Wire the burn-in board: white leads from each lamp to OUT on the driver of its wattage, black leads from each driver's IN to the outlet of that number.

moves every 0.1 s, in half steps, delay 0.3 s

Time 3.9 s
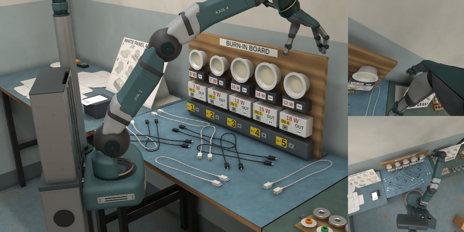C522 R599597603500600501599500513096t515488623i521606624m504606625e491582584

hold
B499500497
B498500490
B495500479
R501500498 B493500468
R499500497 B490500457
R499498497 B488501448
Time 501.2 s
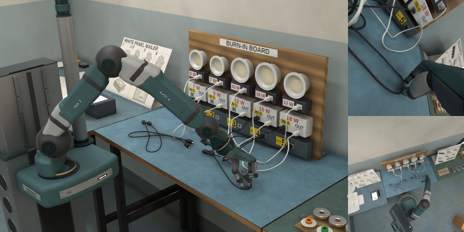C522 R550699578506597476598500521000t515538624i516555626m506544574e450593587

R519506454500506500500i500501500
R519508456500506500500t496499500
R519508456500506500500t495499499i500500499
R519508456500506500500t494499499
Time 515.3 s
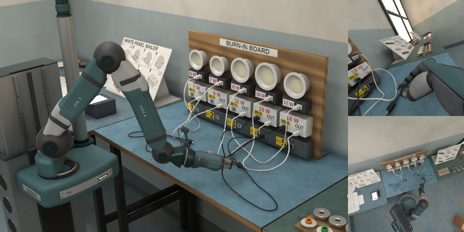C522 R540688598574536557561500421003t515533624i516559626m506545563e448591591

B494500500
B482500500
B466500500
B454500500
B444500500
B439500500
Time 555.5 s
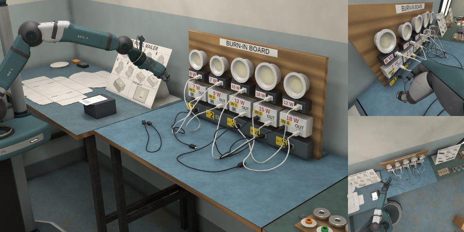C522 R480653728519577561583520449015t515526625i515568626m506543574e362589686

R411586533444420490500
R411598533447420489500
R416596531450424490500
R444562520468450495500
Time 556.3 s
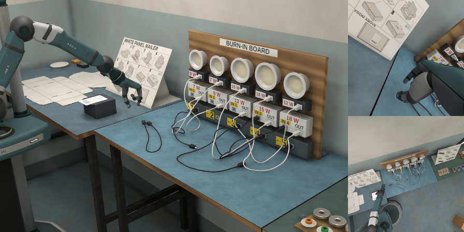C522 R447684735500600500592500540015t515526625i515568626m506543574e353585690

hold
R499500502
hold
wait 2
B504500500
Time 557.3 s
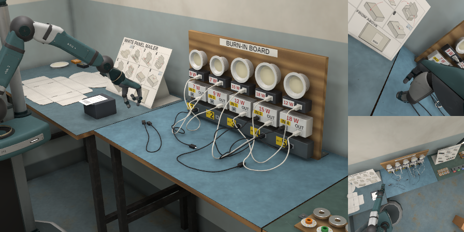C522 R447684736500600500592500540015t515526625i515568626m506543574e353585690

B543500499
B530500499
R497498503
hold
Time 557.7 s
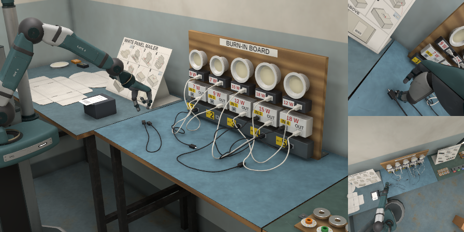C522 R461684723500600500592500540015t515526625i515568626m506543574e365585679

hold
hold
hold
hold
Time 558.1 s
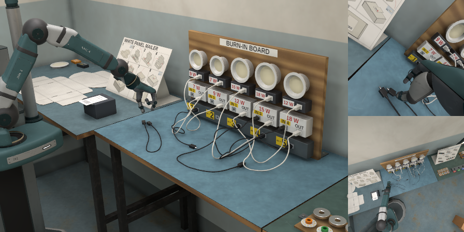C522 R464684719500600500592500540015t515526625i515568626m506543574e370585674

hold
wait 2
R497500501
hold
hold
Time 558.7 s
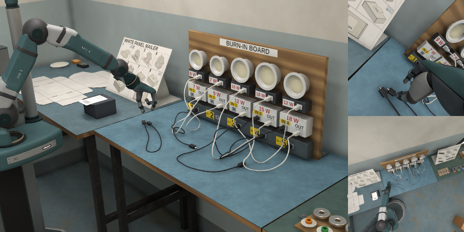C522 R464684719500600500592500540015t515526625i515568626m506543574e370585674

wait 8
R501500498
hold
hold
hold
R502526501
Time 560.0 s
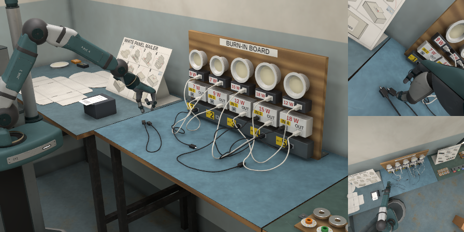C522 R464684719500600500592500540015t515526625i515568626m506543574e370585674

R504552500
R504562500
R503552499
R501542498
R501536498
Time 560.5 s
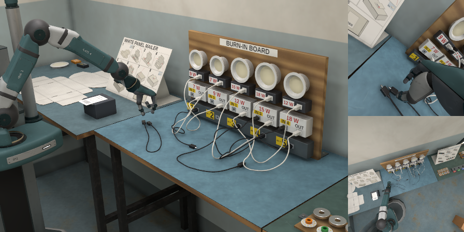C522 R464689719500600500592500540015t515526625i515568626m506543574e373587675

R500520500
R498508499
hold
Rt501501500
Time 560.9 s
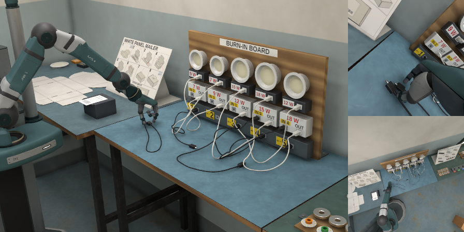C522 R465698719500600500592500540015t515526625i515568626m506543574e377590677

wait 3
R499510502
R499512504t502500499
hold
hold
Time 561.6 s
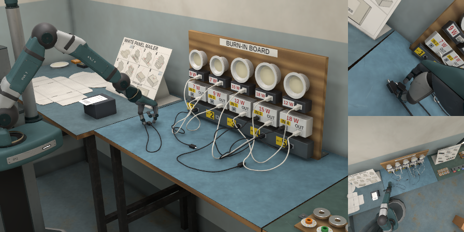C522 R465699719500600500592500540014t515526625i515568626m506543574e377590677

hold
Rt502503501i500494500
R497510501500500500500
Ri500494500
Rt502504501i501494500
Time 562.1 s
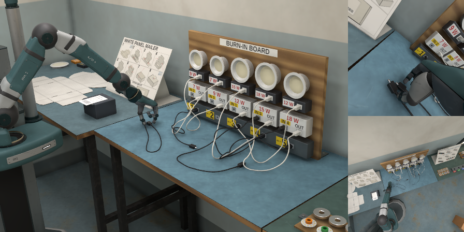C522 R465699719500600500592500540015t514525623i515568626m506543574e378590677

Rt502504500i501494500
Rt502500500i501494500
Rt502500500i501493500
Rt502505499i500496498
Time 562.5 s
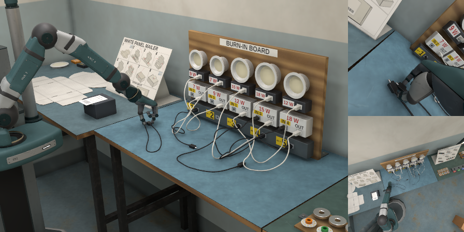C522 R464699719500600500592500540010t513527624i515561626m506543574e378590677

Rt502510498i501492497m500500498
Rt502511498m500500497
R500510500502502501500m500500497
R503510499512518502500m500500497
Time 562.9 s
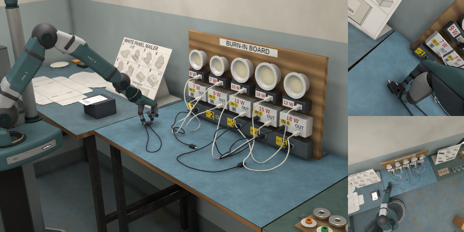C522 R465699719500600500592500540008t513527624i516556626m506543574e378590677

R501510496524534505500m500500497
R500512494532544505500m500500497
R500512494535546504500
R501512492535544502500m500500497
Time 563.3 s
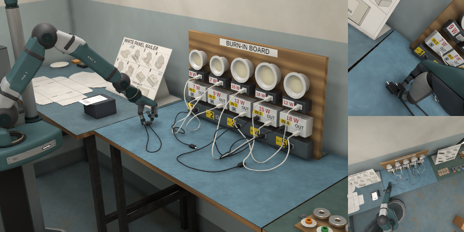C522 R465699719499600503593500536006t512527624i516555625m506543570e378590677

R501514492536544501500
R499516491539542498500
R499516491541540494500m500501498
R501518492541538492500
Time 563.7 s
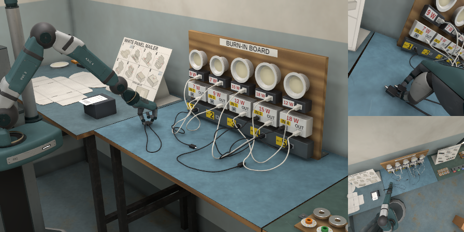C522 R465698718499597526600499506005t508529623i516555625m506543567e377589675

R503520491545536489500
R504522489546534485500
R507524488547532483500
R512526485546528479500
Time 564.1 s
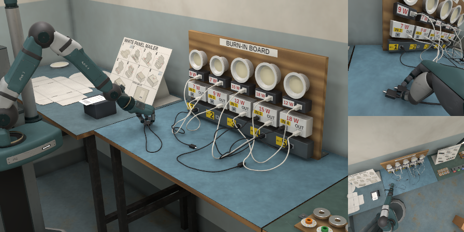C522 R465698716512586549598499478004t506531623i516555626m507544565e376588674

R515526482548526475500
R516522480548522473500
R517518478544518474500
R513512481528512481500
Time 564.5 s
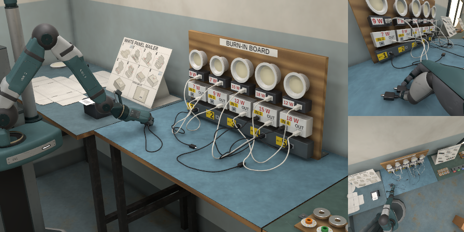C522 R465699715533565569590500457005t511530623i516556626m507545564e380591674

R509506486
hold
hold
hold
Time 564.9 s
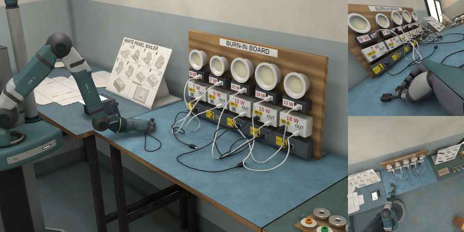C522 R468700712549538578585500447006t517528625i516555625m507545564e390600676

Rt499511497i501492497
R498498499t500517496i502487495
R491478495t500521494i503483493
R483454487502502501500t501521494m500500499
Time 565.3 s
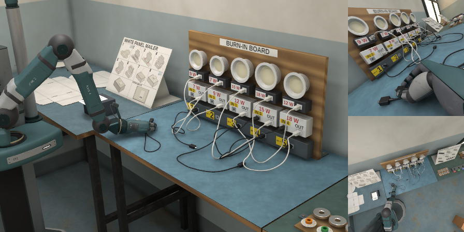C522 R469700711551536578584499446006t516528625i516555625m507545564e391601676

R480438484i503482492
R481442487500502500500
R488464491
hold
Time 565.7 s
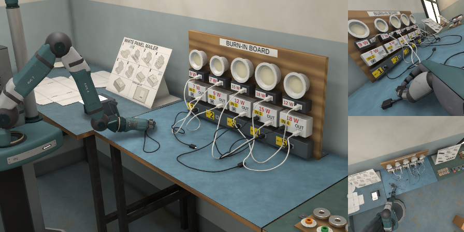C522 R467696710551536578584500445005t515530625i516555625m507545564e387597675

hold
hold
hold
R528462481507510515500
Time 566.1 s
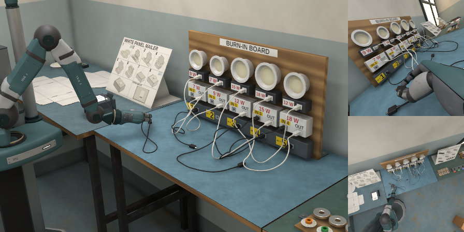C522 R465688708552536578583500445005t515530625i516555625m507545563e380591672

R556424459515518533500
R567402446520524539500
R567404446519526541500
R573406448518526539500
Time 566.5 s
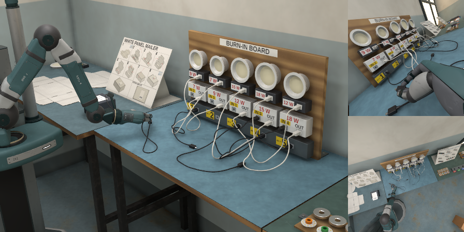C522 R467686707552537577582504443005t515530625i516555625m507545563e378589671

R576408451517526536500
R586422470514522531500
R598440494510514525500
R606462520505506515500
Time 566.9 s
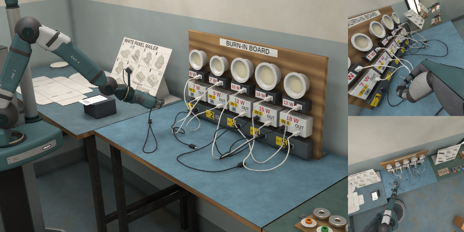C522 R481666697555541573566533432005t515530625i516555625m507545563e366581664

R606480537502500507500
R597502542
R587522541500496500500
R562548529
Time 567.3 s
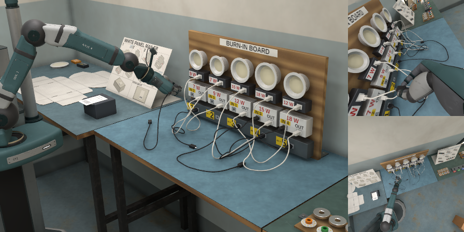C522 R501653696555545570551549429005t515530625i516555625m507545563e374586665

R537566516
R517576506
R508576501
R505578498501500498500
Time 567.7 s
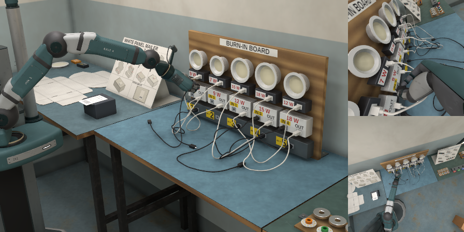C522 R518657704552546572551550430005t515530625i516555625m507545563e390598669

R504576495
R507572492
R511566487500502500500
R517554477500504500500
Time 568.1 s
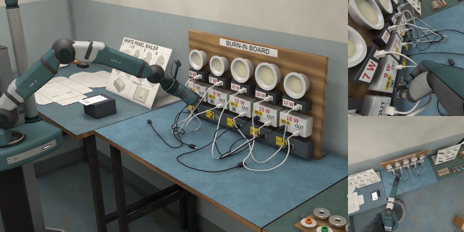C522 R521671705552546572552550430005t515530625i516555625m507545563e395604670

R524540469500506500500
R528530465500506500500
R529524468500506500500
R527516484
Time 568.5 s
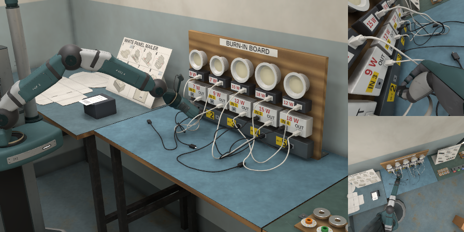C522 R523686702554546571551550430005t515530625i516555625m507545563e400611670

R525508501
R514504507
R504502506
hold
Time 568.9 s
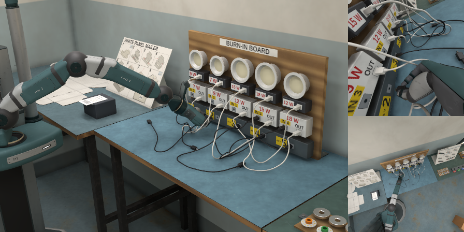C522 R529691697556546569548550428005t515530625i516555625m507544563e405617669

hold
hold
hold
hold
R504500508500498500500
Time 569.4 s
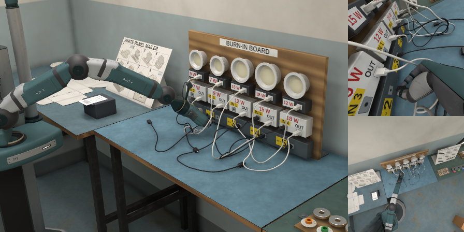C522 R531691697556546569548550428005t515530625i516555625m507544563e406619669

R507498511499498502500
R507498511499498504500
R505498508499498504500
R505498508
R506498507
R504498506
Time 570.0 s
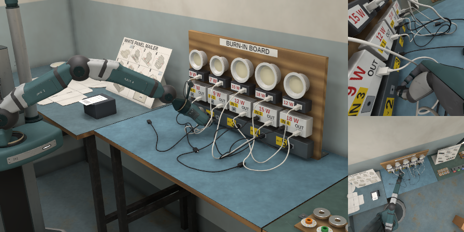C522 R532691698554547569549550428005t515530625i516555625m507545563e407621669

R503500503
R502500505
R505500504
R504500506
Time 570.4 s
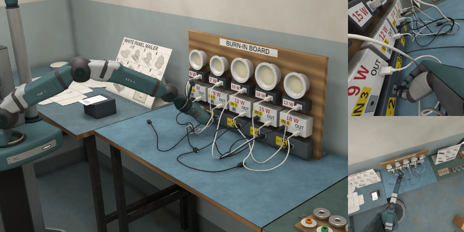C522 R533691700554548570549550428005t515530625i516555625m507545563e407622670

R502500505500498500500
hold
hold
R501500503500500500500
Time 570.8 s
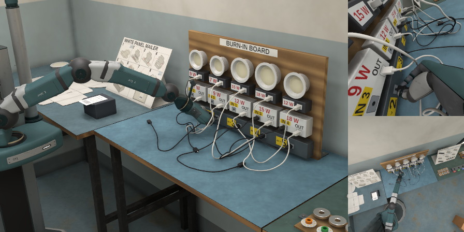C522 R534691700554548570549550428003t515531624i516554625m507545563e408623670

hold
hold
hold
hold
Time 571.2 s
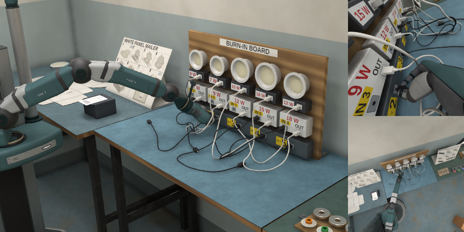C522 R534691700553548570549550428004t515531625i516555625m507545563e408623670

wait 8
R502500507
R502502511500498500500t503528489i505474487
R502502511t504531487i506470485
R503500514t504532487
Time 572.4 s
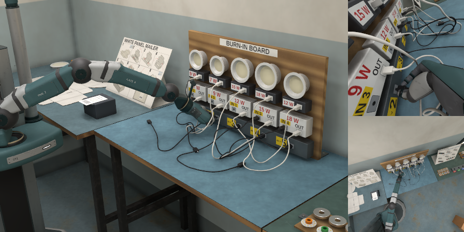C522 R534691700553548570549550428004t515531625i516555625m507545563e408623670

R508500518i506470484
R514502520500498500500i507468484m500501499
R514502520
R511502521
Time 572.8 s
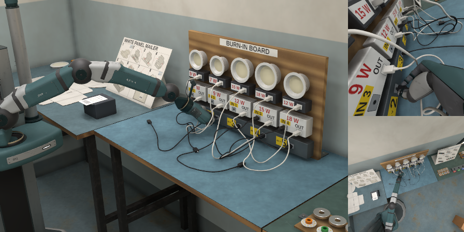C522 R534691701553548570549550429003t515532624i516556626m507544563e408624670

R508502518t505532487i507467483
R508502520501498498500
R510502519
R510502519
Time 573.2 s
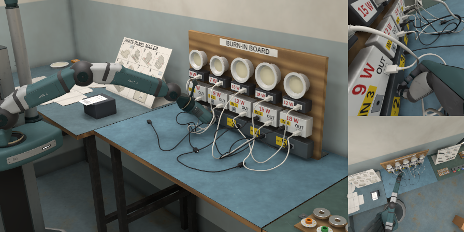C522 R536691702552548570549550429003t513533624i516557626m507545562e409626671

R509502521
R509504521
hold
hold
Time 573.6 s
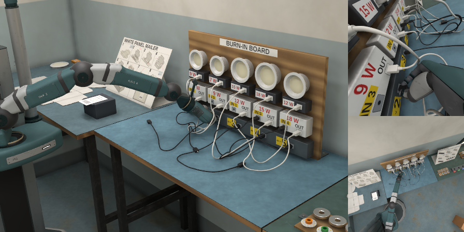C522 R536691703553548570549550429003t511534624i516558626m507545562e409627671

hold
hold
hold
hold
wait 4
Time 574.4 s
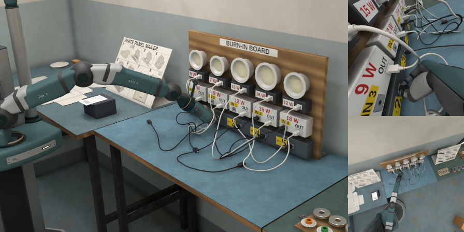C522 R536691703553548570549550429002t511534624i516558627m507545562e409627671

hold
hold
hold
hold
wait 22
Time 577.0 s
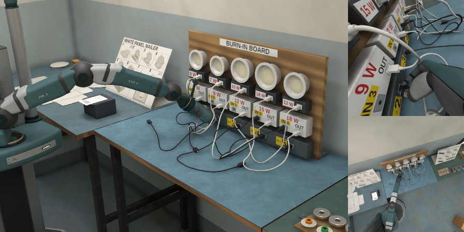C522 R536691703553548570549550429002t511534624i516558627m507545562e409627671

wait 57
R505504515i507465482
R503502510t507523491i505473488m500500502
R500500504t506507498i502492496m500497505
R497498501500500500500t504494501i499507499m500499507
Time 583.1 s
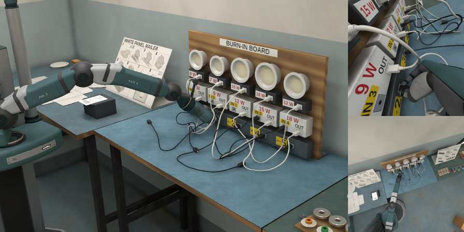C522 R536691703553548570549550429002t510534624i516558627m507545562e409627671

R494494498t504492501i499510499m500499509
R492488488t504491501i499510499
R482482479500502500500t501495500i499508499m500499504
R472480477500502500500t500499500m500500502
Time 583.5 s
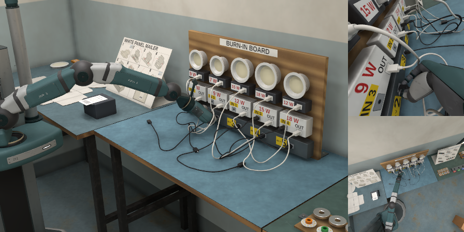C522 R536691703552548570550550429004t513533624i516560626m507543567e409626671

R460476498500500500500
R454476521500496500500
R453466536500494500500i500499500
R455454535499494502500i500497501
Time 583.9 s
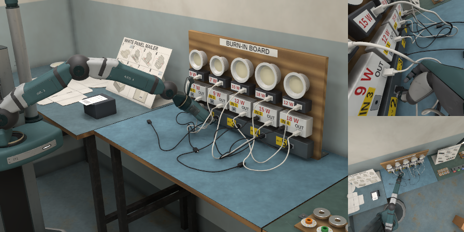C522 R532688699554548570549550428016t516525625i515570625m507543574e406620670

R468428524
R481410512500498500500
R489400502i500498500
R484402498
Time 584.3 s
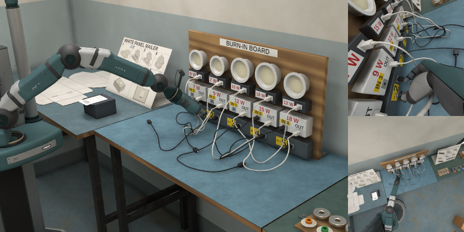C522 R522679705551548571551550430016t516526625i515570625m507543574e399609671

R464412489
R436428476
R411458463499502502500
R395488455499504502500
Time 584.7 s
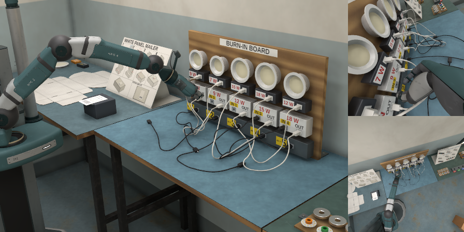C522 R519659705551547572552550430015t516526625i515568626m507543574e392601670

R388504452500504500500
R393506456500504500500
R429504472
R473504488
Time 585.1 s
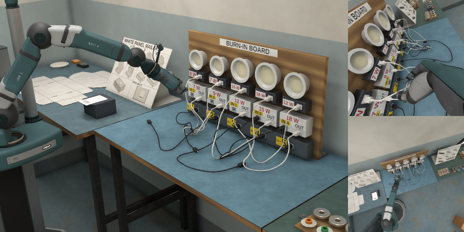C522 R500652697553548570550550429015t516526625i515568626m507543574e377587665

hold
hold
B499500500
B491500500
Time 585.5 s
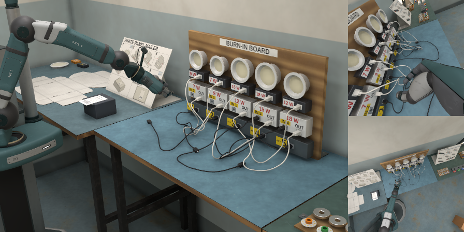C522 R488653691554547570549549428015t516526625i515568626m507543574e364580662

B476500500
R497498503500500500500 B460500501
B450500503
B447500503
